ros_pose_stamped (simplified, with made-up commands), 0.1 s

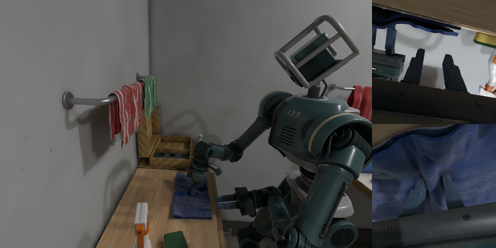R 453 -37 13, 19 1 -98, 2 100 1, 28. L 356 80 48, 99 -2 -16, 2 100 0, 30. Base. Camera 513 781 585, -2 -95 -30, -100 1 3
right_pose: {position: {x: 0.4526, y: -0.0375, z: 0.0128}, orientation: {x: 0.009, y: 0.996, z: 0.005, w: 0.093}}
right_gripper: {position: 0.0280}
left_pose: {position: {x: 0.3565, y: 0.0800, z: 0.0483}, orientation: {x: 0.010, y: 0.763, z: -0.006, w: 0.646}}
left_gripper: {position: 0.0304}
base: {forward: 0.0000, left: 0.0000, turn_left: 0.000}

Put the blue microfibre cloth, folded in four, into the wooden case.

right_pose: {position: {x: 0.4525, y: -0.0374, z: 0.0088}, orientation: {x: 0.008, y: 0.996, z: 0.001, w: 0.091}}
right_gripper: {position: 0.0250}
left_pose: {position: {x: 0.3569, y: 0.0800, z: 0.0480}, orientation: {x: 0.010, y: 0.763, z: -0.006, w: 0.646}}
base: {forward: -0.0002, left: -0.0001, turn_left: 0.000}
